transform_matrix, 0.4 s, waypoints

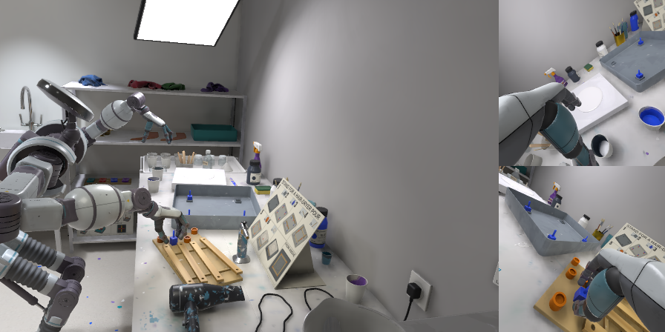R 578 -360 844, 20 8 -98, 91 36 21, 34, tips 21 31 153, 30 85 155, 6 86 154. L 564 464 1046, 0 1 -100, -99 17 0, 119, tips 21 14 152, 30 -130 154, 6 -130 154. Base. Camera 422 -1787 1560, 29 92 -27, 96 -28 8
right matrix: -0.366 0.910 0.197 0.578 0.931 0.358 0.075 -0.360 -0.002 0.211 -0.978 0.844; gripper: 0.034; thumb: 0.021 0.031 0.153; index: 0.030 0.085 0.155; middle: 0.006 0.086 0.154
left matrix: -0.169 -0.986 0.003 0.564 -0.986 0.169 0.005 0.464 -0.005 -0.002 -1.000 1.046; gripper: 0.119; thumb: 0.021 0.014 0.152; index: 0.030 -0.130 0.154; middle: 0.006 -0.130 0.154
base: 0.000 0.000 0.000

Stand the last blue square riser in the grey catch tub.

right matrix: -0.366 0.910 0.197 0.578 0.931 0.358 0.075 -0.360 -0.003 0.210 -0.978 0.844; gripper: 0.021; thumb: 0.021 0.038 0.153; index: 0.030 0.077 0.155; middle: 0.006 0.077 0.154
left matrix: -0.169 -0.986 0.003 0.564 -0.986 0.169 0.005 0.463 -0.005 -0.002 -1.000 1.046
